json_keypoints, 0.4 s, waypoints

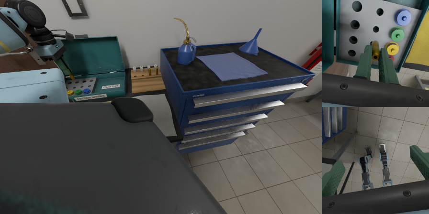R 499 -117 346, 1 0 -100, 0 -100 0, 110. L 86 705 122, 0 -1 -100, -42 -91 0, 13. Base. Head 54 49. Camera 177 64 395, 38 54 -75, 81 -58 0
{"right": {"points": [497.6, -117.8, 465.8, 499.0, -52.4, 346.0, 499.1, -182.4, 345.6]}, "left": {"points": [85.3, 705.5, 242.3, 78.7, 690.0, 122.4, 92.5, 719.8, 122.2]}, "base": [0.0, 0.0, 0.000], "head": [0.950, 0.852]}

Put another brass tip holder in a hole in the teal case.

{"right": {"points": [497.7, -118.1, 465.5, 499.1, -52.8, 345.7, 499.1, -182.8, 345.3]}, "left": {"points": [61.1, 716.9, 241.9, 55.0, 703.4, 122.0, 67.1, 729.8, 121.9]}, "base": [0.1, -0.2, 0.000]}
